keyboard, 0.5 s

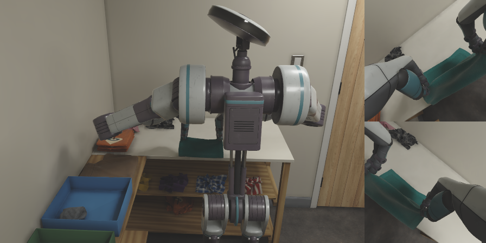R 221 898 1802, 0 98 -20, -4 20 98, 0, tips 23 45 154, 30 62 155, 8 60 154. L 11 896 1806, -3 98 -21, -11 -21 -97, 0, tips 20 -45 154, 27 -66 155, 6 -64 155. Base. Camera 1815, 0 41 91, 100 0 0

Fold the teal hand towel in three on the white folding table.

R> a2 r16 s32 i7 e1 L> a2 r13 s31 i7 l1
